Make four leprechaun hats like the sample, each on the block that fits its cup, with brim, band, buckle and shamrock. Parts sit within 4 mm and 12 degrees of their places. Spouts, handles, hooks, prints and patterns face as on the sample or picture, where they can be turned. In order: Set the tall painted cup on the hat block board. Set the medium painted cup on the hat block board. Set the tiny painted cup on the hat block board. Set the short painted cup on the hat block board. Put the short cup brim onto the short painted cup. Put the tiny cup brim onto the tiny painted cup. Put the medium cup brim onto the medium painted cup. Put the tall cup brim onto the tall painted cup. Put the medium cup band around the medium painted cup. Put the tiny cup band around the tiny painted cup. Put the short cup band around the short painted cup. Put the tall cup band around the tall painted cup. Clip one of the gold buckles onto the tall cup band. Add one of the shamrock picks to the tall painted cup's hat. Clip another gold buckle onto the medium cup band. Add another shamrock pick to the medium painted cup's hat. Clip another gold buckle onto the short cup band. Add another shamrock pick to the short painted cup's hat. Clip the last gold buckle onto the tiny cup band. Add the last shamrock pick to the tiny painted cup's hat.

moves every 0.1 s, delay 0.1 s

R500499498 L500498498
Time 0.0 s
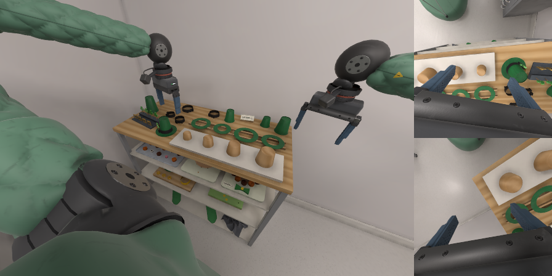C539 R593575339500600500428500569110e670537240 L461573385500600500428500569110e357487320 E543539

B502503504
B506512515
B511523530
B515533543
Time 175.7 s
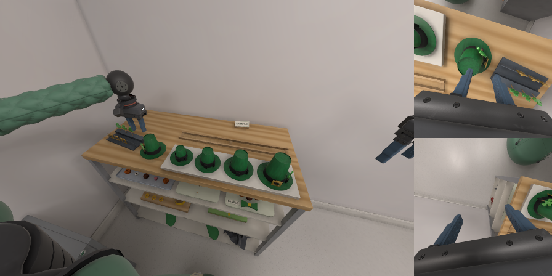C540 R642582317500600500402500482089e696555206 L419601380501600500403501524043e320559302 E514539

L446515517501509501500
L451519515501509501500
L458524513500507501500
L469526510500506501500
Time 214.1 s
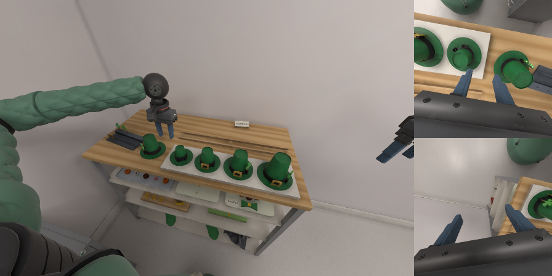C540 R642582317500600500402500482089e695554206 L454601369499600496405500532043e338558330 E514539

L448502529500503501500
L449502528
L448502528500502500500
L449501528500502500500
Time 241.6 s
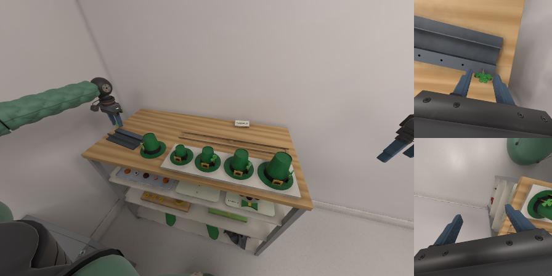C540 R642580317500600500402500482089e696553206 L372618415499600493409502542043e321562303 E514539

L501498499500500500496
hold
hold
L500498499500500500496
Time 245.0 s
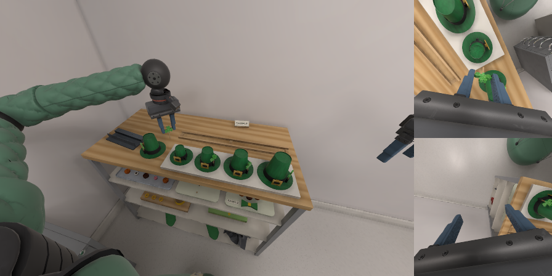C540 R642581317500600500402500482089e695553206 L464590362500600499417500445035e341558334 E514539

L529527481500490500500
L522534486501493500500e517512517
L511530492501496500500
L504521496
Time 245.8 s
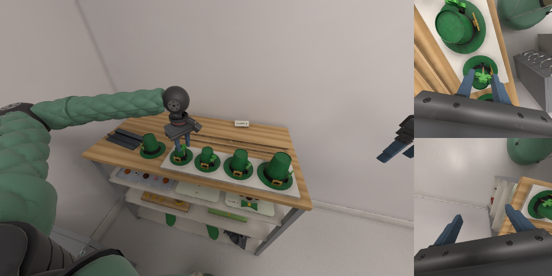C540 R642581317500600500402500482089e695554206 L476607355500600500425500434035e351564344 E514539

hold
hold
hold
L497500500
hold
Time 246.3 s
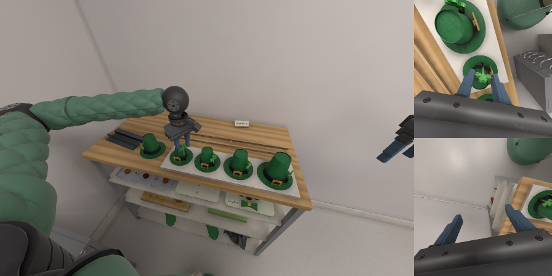C540 R642581317500600500402500482089e695554206 L476607355500600500425500434035e351564344 E514539

hold
hold
L499503500501499499500
L500508501501499498500
L499511501
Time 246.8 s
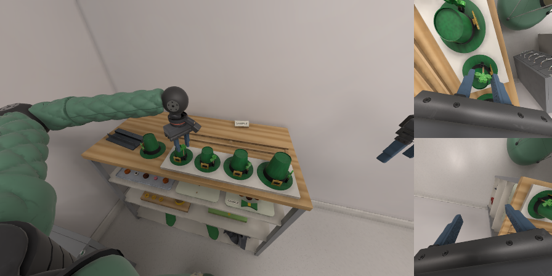C540 R642581317500600500402500482089e695554206 L476607355500600501425501433035e350565343 E514539

L499512500
L499511499
L499509499500499500500
L499507499
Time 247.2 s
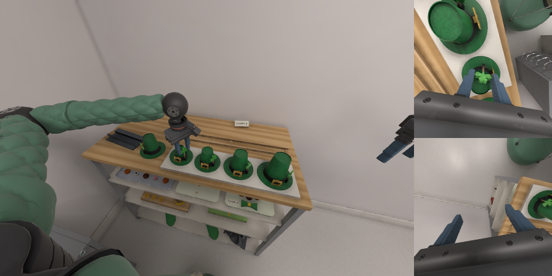C540 R642581317500600500402500482089e695554206 L476612356502600501426502433035e350567342 E514539

L499505499
hold
hold
hold
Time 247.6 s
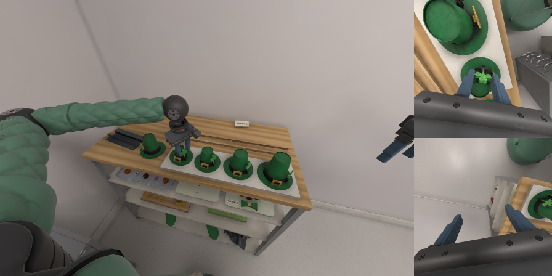C540 R642581317500600500402500482089e695554206 L476614356502600501426502432035e350568342 E514539

L499501499500500500510
L499501499500500500508
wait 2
L499498500
hold
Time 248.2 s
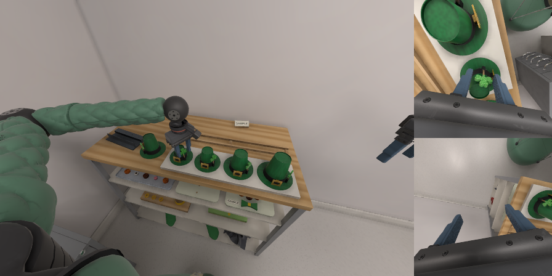C540 R642581317500600500402500482089e695554206 L476615355502600501426502432043e350568342 E514539

hold
hold
L498499499498501498500
L498499500496501497500
L497499500494500496500
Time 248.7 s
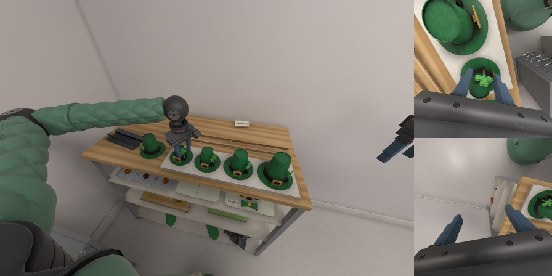C540 R642581317500600500402500482089e695554206 L476615356502600500426502433043e349568342 E514539

L497500500494500496500
L497500500495500496500
L498499500495500496500
hold
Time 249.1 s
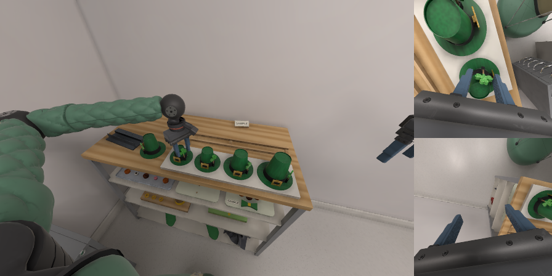C540 R642581317500600500402500482089e695554206 L475615356508599492426500433043e347569339 E514539

L499499500
hold
L499499499500500500496
hold
hold
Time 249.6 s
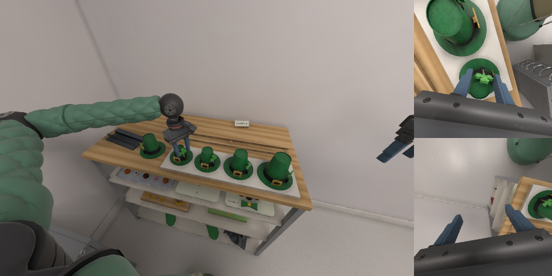C540 R642581317500600500402500482089e695554206 L475615356510599489426500433043e346569338 E514539

L499499499500500500496
hold
L499499500500500500496
hold
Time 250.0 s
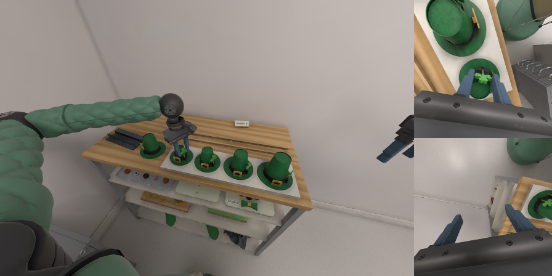C540 R642581317500600500402500482089e695554206 L475615356510599489426500433036e346569339 E514539

hold
hold
hold
L499499498501501502500
L500499498503501503500
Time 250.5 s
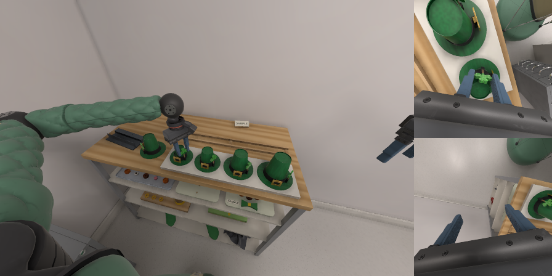C540 R642581317500600500402500482089e695554206 L475615356510599489426500433035e346569339 E514539

L501499498504500504500
L500499498504500505500
L500499498504501505500
L500499498503501504500
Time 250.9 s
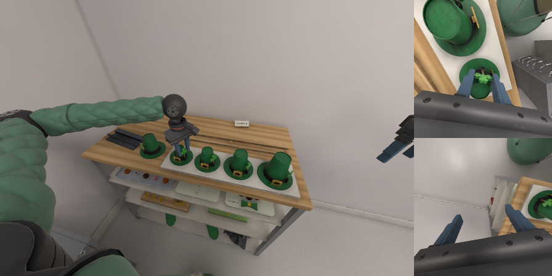C540 R642581317500600500402500482089e695554206 L476615356505600493426499433035e349569341 E514539

L500499498502500502500
hold
hold
hold
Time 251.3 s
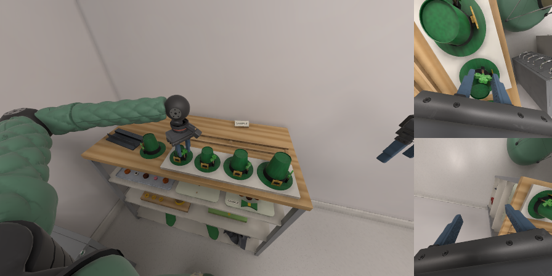C540 R642581317500600500402500482089e695554206 L476615355500600497425498434035e351569343 E514539

L499500500500500500510
L499500500500500500508
hold
hold
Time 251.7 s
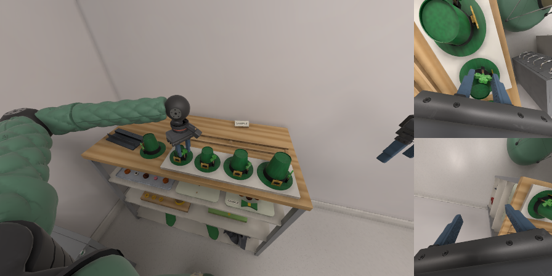C540 R642581317500600500402500482089e695554206 L476615355500600497425498434035e351569343 E514539

hold
hold
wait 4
L499499499500500500496
hold
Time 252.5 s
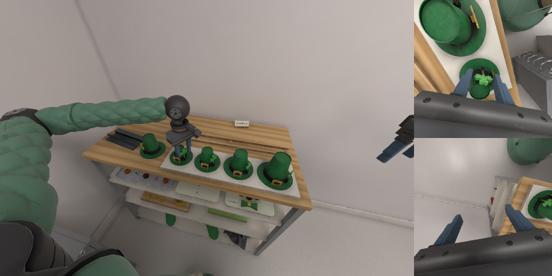C540 R642581317500600500402500482089e695554206 L476615355500600497425498434043e351569343 E514539

hold
L499498499500500500496
hold
L499499499500500500496
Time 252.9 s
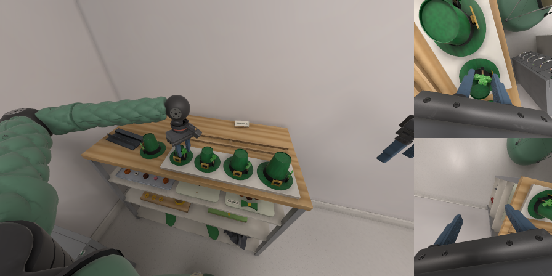C540 R642581317500600500402500482089e695554206 L476615355500600497425498434036e351569343 E514539

hold
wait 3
L500499499
hold
L500499499
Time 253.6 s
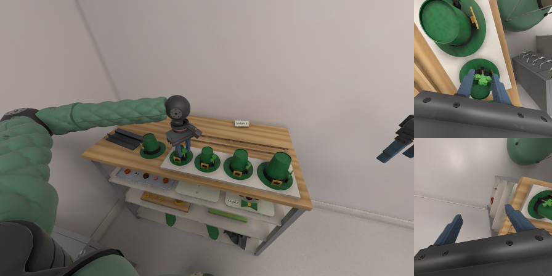C540 R642581317500600500402500482089e695554206 L476615355500600496425498434035e351569343 E514539

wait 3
L499499499500500500510
L499499499500500500508
hold
hold
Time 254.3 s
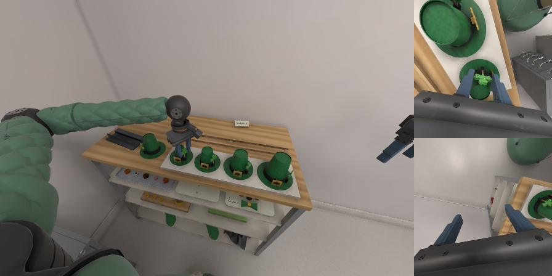C540 R642581317500600500402500482089e695554206 L476615355500600496425497434043e351569344 E514539

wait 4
L499494499
L499487499
L498479497e500491502
L498471494501500500540e502486503
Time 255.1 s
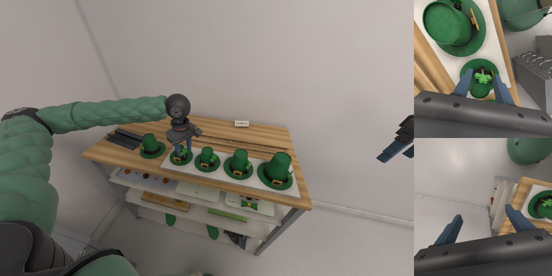C540 R642581317500600500402500482089e695554206 L476613355500600496425497434043e352568344 E514539

L496462488501500500540e501484502
Re500501506 L495456482501500500540e498481500
L493455478501500500540
L492454475501500500533
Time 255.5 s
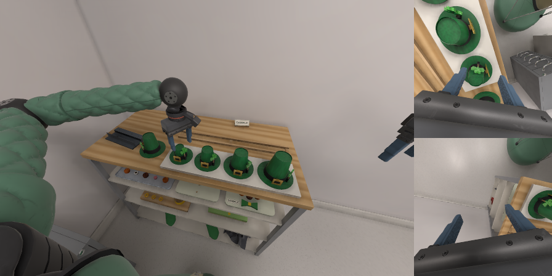C540 R642580316500600500402500482089e695553206 L475597351500600498425498434077e351560344 E514539

L492460475
L493463477501501500500
L495473483
L496483489
